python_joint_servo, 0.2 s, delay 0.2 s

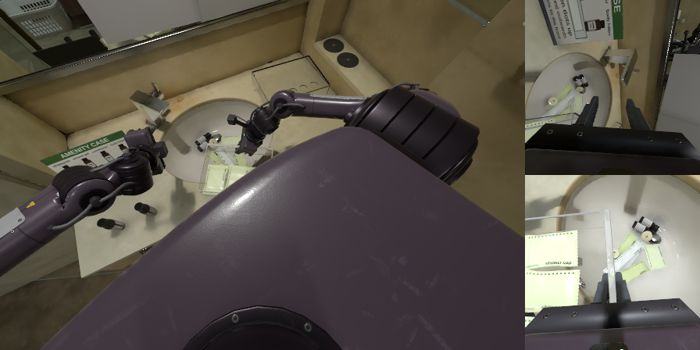R joints -2 60 -25 107 -43 -22 -128, 436 -249 848, 38 32 -87, 65 -76 0, 10. L joints 76 33 -101 111 -21 -50 11, 540 -44 1024, 72 -38 -57, 48 -32 82, 48. Torso joints 820. Base. Head -45 67. Camera 97 -43 1507, 28 -27 -92, -70 -71 0
right.servo_j([-0.041, 1.041, -0.436, 1.872, -0.755, -0.376, -2.232])
right.gripper.move(0.010)
left.servo_j([1.328, 0.572, -1.764, 1.940, -0.358, -0.879, 0.200])
left.gripper.move(0.048)
torso.move(0.820)
base.move(0.000, 0.000, 0.000)
head.move(-0.777, 1.167)

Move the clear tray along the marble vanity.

right.servo_j([-0.062, 0.979, -0.420, 1.910, -0.688, -0.578, -2.010])
right.gripper.move(0.000)
